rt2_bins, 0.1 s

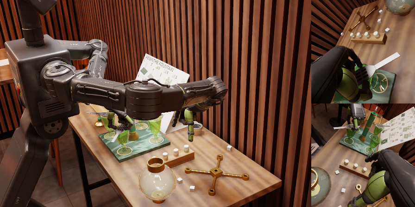R 395 -334 220, -26 2 -97, 5 100 0, 72, tips 15 -12 123, 15 106 123, 6 43 74, -10 40 66, -21 40 59. L 278 -47 129, -1 0 -100, -70 71 1, 20, tips 16 -22 107, 17 -70 108, 6 -45 63, -10 -43 56, -22 -42 51. Base. Camera -186 -1270 858, 42 80 -43, 87 -49 -7

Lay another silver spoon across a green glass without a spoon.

0 128 128 128 128 128 128 65 128 128 128 128 128 128 128 128 128 128 128 128 128 128 128 128 128 129 128 128 128 210 128 131 129 128 125 129 128 128 128 128 128 128 128 128 128 128 128 128
